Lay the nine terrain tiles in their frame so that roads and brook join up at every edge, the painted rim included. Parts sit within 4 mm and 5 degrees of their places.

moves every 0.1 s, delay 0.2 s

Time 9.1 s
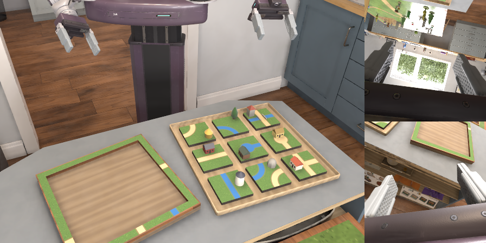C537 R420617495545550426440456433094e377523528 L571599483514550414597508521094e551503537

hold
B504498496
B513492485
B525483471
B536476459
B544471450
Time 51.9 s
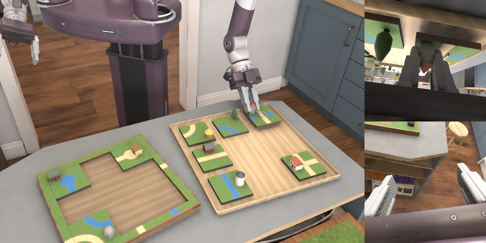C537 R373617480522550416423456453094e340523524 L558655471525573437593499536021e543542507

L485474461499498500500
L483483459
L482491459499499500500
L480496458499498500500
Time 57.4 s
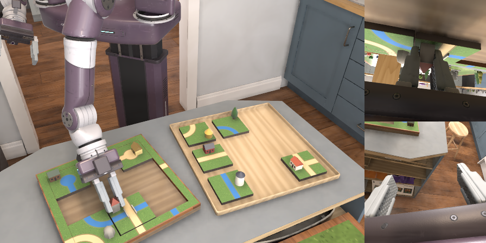C537 R372617480523550416423456453094e340523524 L462658371538573443583500555021e451554434

hold
L501499500500500500510
L501499500500500500507
hold
hold
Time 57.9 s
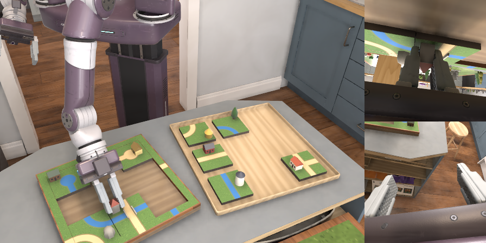C537 R372617480523550416423456453094e340523524 L462658371538573443583500555031e451554434

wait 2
L500496501
L500491501
L501482501
L502475502500499500500
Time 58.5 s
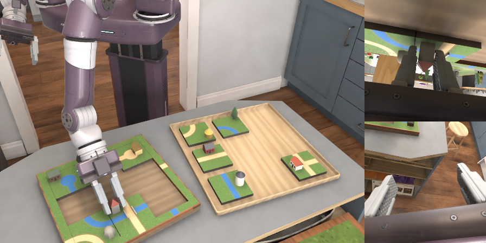C537 R372617480523550416423456453094e340523524 L462657371538573443583500555028e451553434

L507475507500496500500
L513477511500493500507
L521484518500488500500
L527491524500484500500
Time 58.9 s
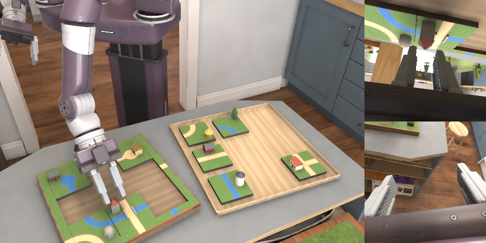C537 R372617480523550416423456453094e340523524 L464647373540573444581501558028e452543436

L530496527500482500500
L531499528501481500500
L532500529501480499500
L531500529500480499500
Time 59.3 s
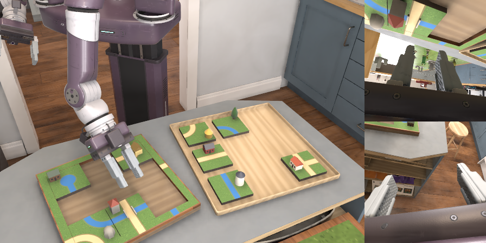C537 R372617480523550416423456453094e340523524 L475644383551573455566501576035e455538437

L531499529500481500500
L530499529501481500500
L530500530501481500500
L530500530500481500500
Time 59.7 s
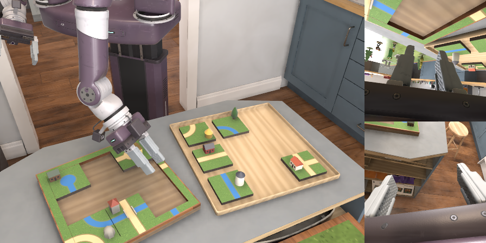C537 R372617480523550416423456453094e340523524 L490644397563574474538501593035e459537436

L530500530500481500500
L529499530500481500500
L528499529500481500500
L529500529501481500500
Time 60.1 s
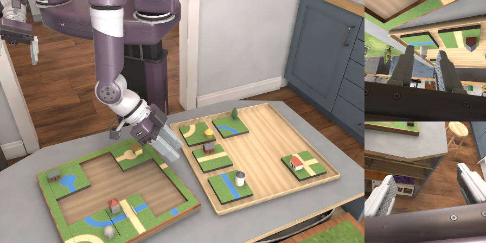C537 R372617480523550416423456453094e340523524 L501644409567574490514501599035e467536436

L528502529501482500500
L527504528500483500500
L524509526500484500500
L520513523500486500500
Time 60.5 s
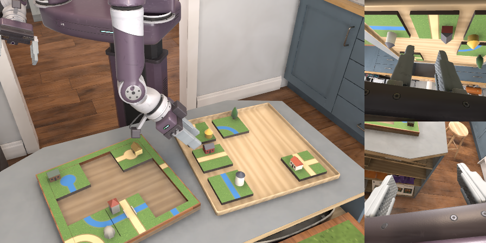C537 R372617480523550416423456453094e340523524 L513645421566574509486501599035e476536435

L515514517500490500500
L510513511500493500500
L506510507500496500500
L503505503500498500500
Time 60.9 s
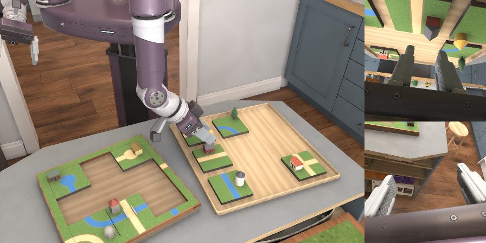C537 R373617480523550416423456453094e340523524 L521651430563574522467500594035e483541433

L501502502
hold
hold
hold
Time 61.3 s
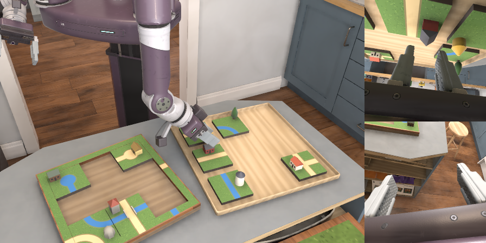C537 R372617480523550416423456453094e340523524 L523653431562574524464500593035e484543433

hold
L499499501
hold
L500500501
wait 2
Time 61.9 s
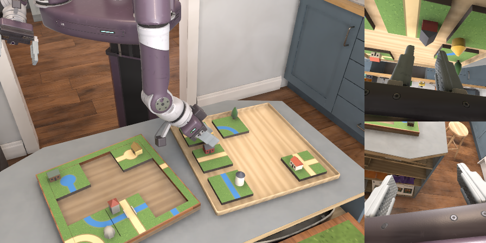C537 R372617480523550416423456453094e340523524 L522654431563574524465500594035e484543433

hold
L500504501
L500510501
L500514500
L500515500
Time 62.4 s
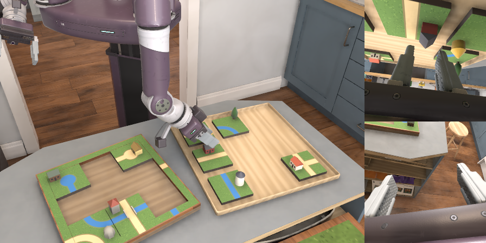C537 R372617480523550416423456453094e340523524 L522656431563574524464500593035e484546432

L500512501
L500507501
hold
hold
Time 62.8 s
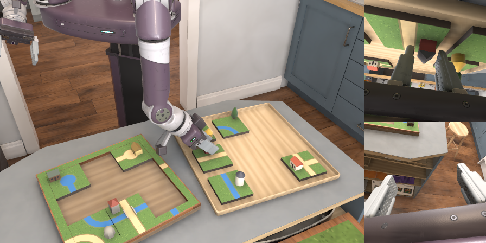C537 R372617480522550416423456453094e340523524 L522661431563574524464500593035e484551431

L500499502499500500465
hold
hold
hold
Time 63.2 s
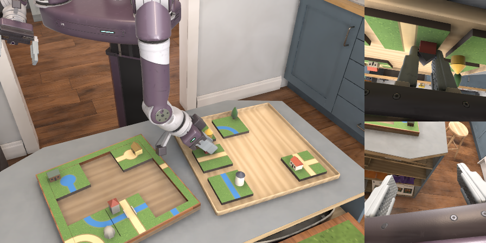C537 R372617480523550416423456453094e340523524 L522661431563574523464501593023e484551431

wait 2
L501495501
L500489500500501500500
L499480499500504500500
L498472497500507500500
L496467495500511499500
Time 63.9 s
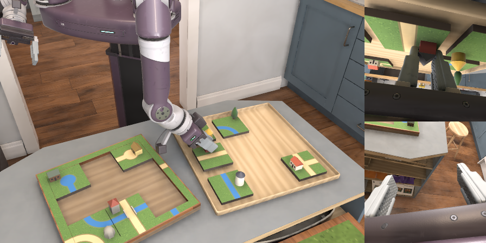C537 R373617480522550416423456453094e340523524 L522658431563575522466501594023e484546432

L494466493501515499500
L493473492501517500500
L493482491500518500500
L493490491500518499500
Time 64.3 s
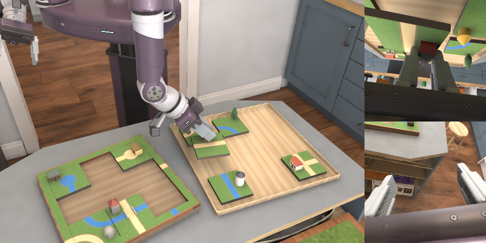C537 R372617480523550416423456453094e340523524 L520644428566574509485501599023e480533437

L493496491500518500500
L492499491500518500500
L492500492500518500500
L492500491500519500500
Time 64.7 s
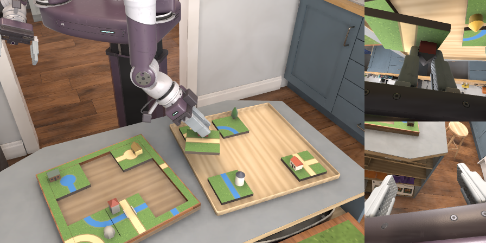C537 R372617480523550416423456453094e340523524 L516641423566574489517500599023e477530440

L492499491500519500500
L491499492499518500500
L491499492499518501500
L491499491500518501500
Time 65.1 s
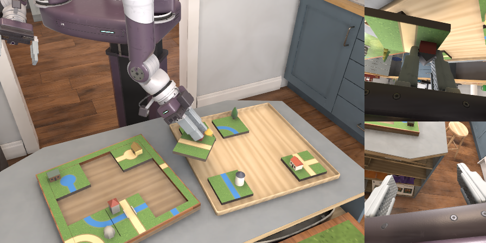C537 R372617480523550416423456453094e340523524 L513641419562574472541500591023e476530443

L491499492500518500500
L491499492500519500500
L491499492500519500500
L491500492500518500500
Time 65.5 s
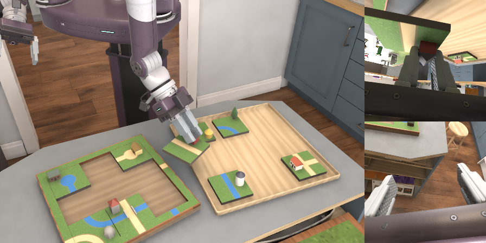C537 R372617480523550416423456453094e340523524 L508641414550574455568500574023e478529445

L490500492500518501500
L490499492500518501500
L490499493500518500500
L490499494500519500500
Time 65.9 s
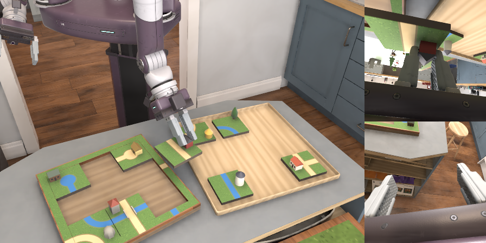C537 R372617480523550416423456453094e340523524 L503641410535574443585500552023e482529446

L490499493499519501500
L490499493499518501500
L490499493500518500500
L490499493500519500500
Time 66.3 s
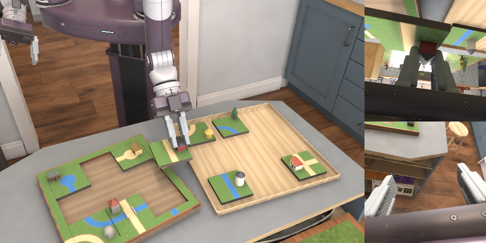C537 R372617480523550416423456453094e340523524 L499641407520574436596500529023e487529447

L491499493500519500500
L491498494500518500500
L490499495500518501500
L490499494500519501500
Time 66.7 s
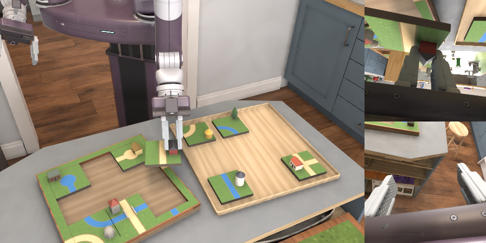C537 R372617480523550416423456453094e340523524 L494641404502574433600499501023e493529448

L491499494500518500500
L490499495500518500500
L490499495499519500500
L490499495499518500500
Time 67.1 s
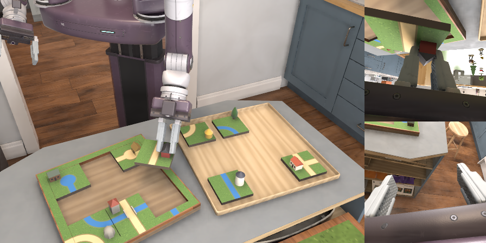C537 R373617480523550416423456453094e340523524 L489641401480574436595499470023e497530447

L491499495500518501500
L491498495500518501500
L490499495500518500500
L490501495500518500500
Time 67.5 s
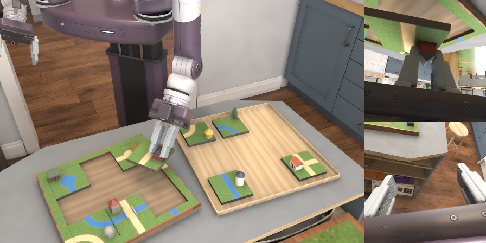C537 R372617480523550416423456453094e340523524 L485641399465574443585499447023e501530445

L491503496500518500500
L492507498500516500500
L493511498499514500500
L495513498499510500500
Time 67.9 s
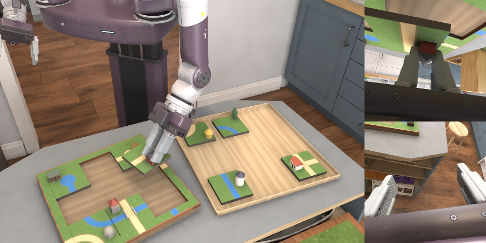C537 R372617480523550416423456453094e340523524 L480642397451575455567499426023e502534441

L497513500500507500500
L498508500500504500500
L499504501
L500501501
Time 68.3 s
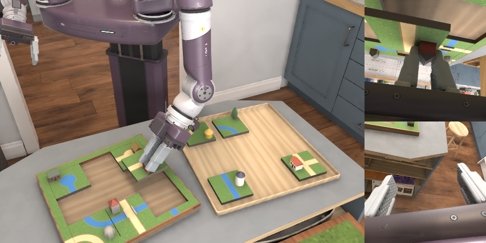C537 R373617480522550416423456453094e340523524 L478649396445575462556499417023e503540438

hold
L500499501
hold
L500500501
L500503501
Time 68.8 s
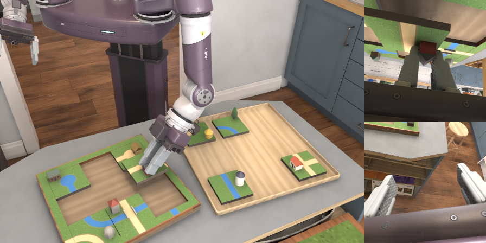C537 R373617480523550416423456453094e340523524 L478649396445575462556499417023e503541438

L500506501
L501508501
L501509502
L500507502
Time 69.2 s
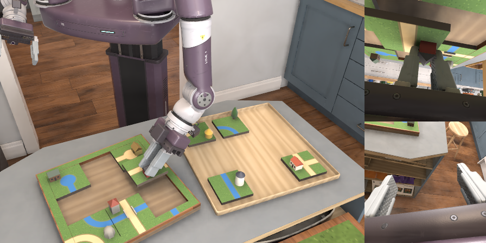C537 R373617480523550416423456453094e340523524 L478653396445574463555499417023e503543437

L500505501
L500505501
L500504501
L500504501
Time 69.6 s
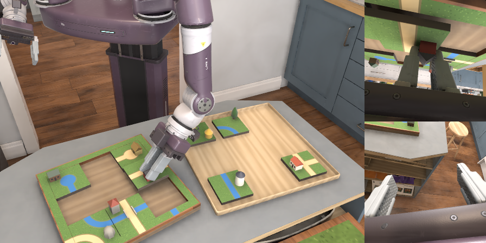C537 R373617480522550416423456453094e340523524 L478656396445574462556499417023e504546436

L500504501
L501504502
L501503503
hold
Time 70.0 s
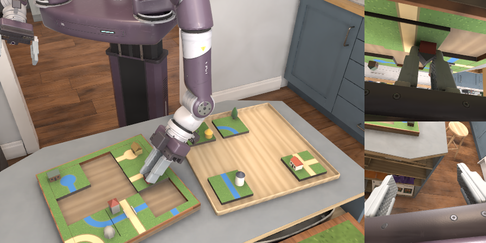C537 R373617480523550416423456453094e340523524 L479658396445574462556499417023e504548436

hold
hold
L500500501500501500510
L500500501500501500507
hold
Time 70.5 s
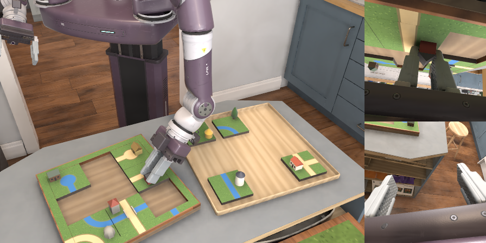C537 R372617480523550416423456453094e340523524 L479658397444574463555500417031e504549436

hold
hold
hold
hold
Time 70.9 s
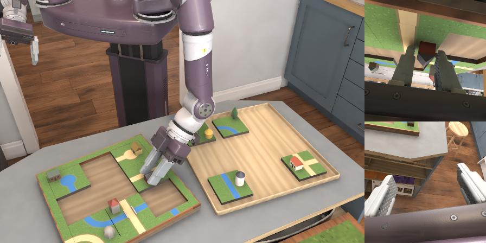C537 R373617480522550416423456453094e340523524 L479659397444574463555500416030e504549436

hold
L501495502
L502490503500499500500
L507482508500496500500
L513476515500493500500
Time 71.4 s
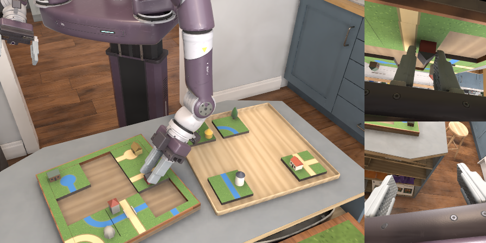C537 R373617480522550416423456453094e340523524 L479657397445574463556500417030e505547437

L521474524499490500500
L529477532500486500503
L532484536500485500500
L533492536500484500500
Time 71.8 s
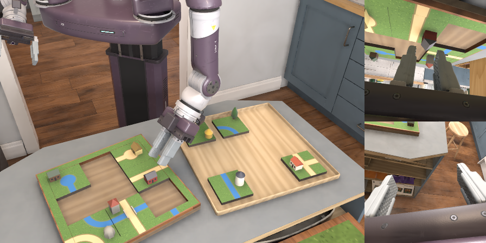C537 R372617480523550416423456453094e340523524 L488646407452574454568499427030e510536445

L534497536500484500500
L534499537501484500500
L534500537501483500500
L535500537500483500500
